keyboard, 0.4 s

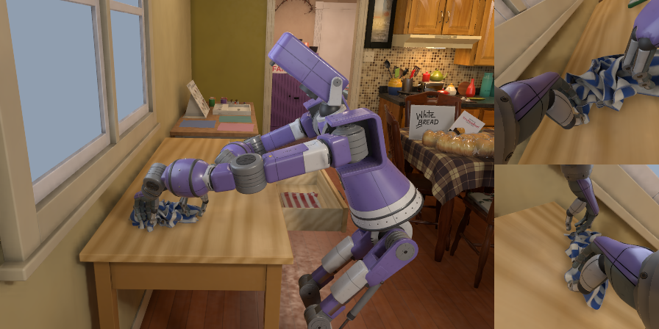R -175 608 1339, -6 100 0, -100 -6 -5, 29, tips 15 25 124, 21 68 125, 4 69 125, -13 70 122. L -319 605 1277, -4 100 6, 59 7 -81, 23, tips 16 -30 123, 21 -66 124, 4 -69 125, -13 -66 122. Base. Camera 1450, 1 30 95, 100 -2 0

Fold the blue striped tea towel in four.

L> z7 thumb -1 5 1 index -1 -3 1 middle 0 -1 1 ring 0 -3 0
